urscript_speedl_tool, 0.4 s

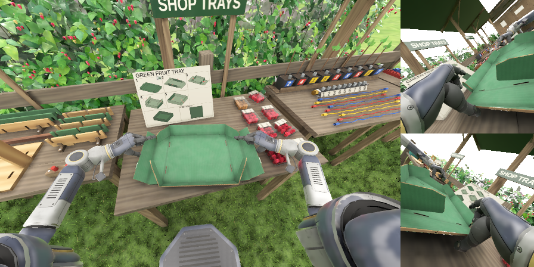R 208 520 379, -61 74 30, -66 -68 32, 67, tips 16 -8 122, 15 105 123, 6 44 75, -10 40 66, -22 39 60. L -246 505 365, 58 70 41, -58 71 -40, 69, tips 16 9 124, 16 -106 124, 6 -44 75, -10 -40 66, -22 -39 60. Base. Head -6 49. Camera 579, 0 75 66, 100 0 0

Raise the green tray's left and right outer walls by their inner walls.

speedl(in_tool([0.000, 0.000, 0.000, 0.00, 0.00, 0.00]), a=5) # right
rq_move(76) # right
set_thumb([0.000, 0.000, 0.000]) # right
set_index([0.000, 0.000, 0.000]) # right
set_middle([0.000, 0.000, 0.000]) # right
set_ring([0.000, 0.000, 0.000]) # right
set_little([0.000, 0.000, 0.000]) # right
speedl(in_tool([0.000, 0.000, 0.000, 0.00, 0.00, 0.00]), a=5) # left
rq_move(76) # left
set_thumb([-0.002, 0.011, -0.005]) # left
set_index([0.000, 0.000, 0.000]) # left
set_middle([0.000, 0.000, 0.000]) # left
set_ring([0.000, 0.000, 0.000]) # left
set_little([0.000, 0.000, 0.000]) # left
set_base([0.000, 0.000, 0.000])
set_head([0.00, 0.00])
